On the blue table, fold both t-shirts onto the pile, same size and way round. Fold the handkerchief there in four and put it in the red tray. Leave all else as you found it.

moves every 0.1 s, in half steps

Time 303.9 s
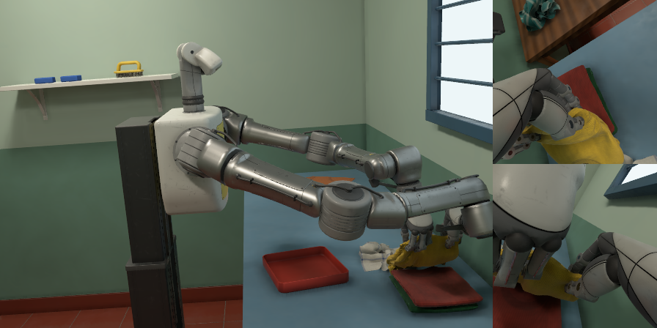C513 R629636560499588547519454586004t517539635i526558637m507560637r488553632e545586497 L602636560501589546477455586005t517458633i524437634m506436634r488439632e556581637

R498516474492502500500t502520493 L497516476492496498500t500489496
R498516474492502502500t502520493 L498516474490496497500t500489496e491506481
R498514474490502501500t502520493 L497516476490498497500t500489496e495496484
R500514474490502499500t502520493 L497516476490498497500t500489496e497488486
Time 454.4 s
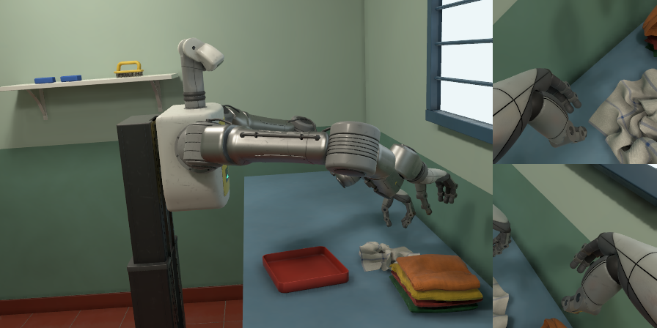C513 R628617586524596517584471545051t513517634i525584635m507585635r488585631e549552492 L618649637497600500401497514033t515474634i525425635m506424635r488424631e546577715

R436528536493526520500e513572521
R428528524489520523500e509564519
R427522516484514525500e507556518
R429520510485508523500e503550514
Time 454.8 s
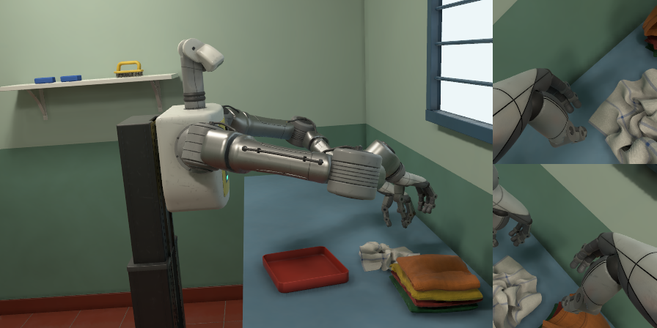C513 R613623590510599506593489535051t513517634i525584635m507585635r488585631e550566495 L618650637497600500401497514033t515474634i525425635m506424635r488424631e546578715

R440512506487504519500e503538514
R452508503491502515500e501528510
R470504500493500510500e502514506
R486502499e502506504
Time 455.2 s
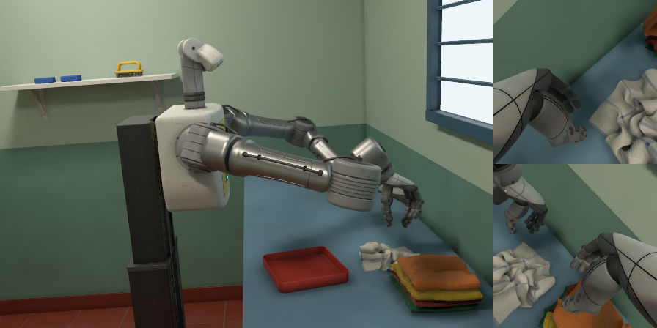C513 R604625590501600500594499534051t513517634i525584635m507585635r488585631e550572496 L618650637497600500401497514033t515474634i525425635m506424635r488424631e546578715

R494498500498500502500e502500502
Re502502504
hold
R498500500t500501500m500499500r500499500 L498498500
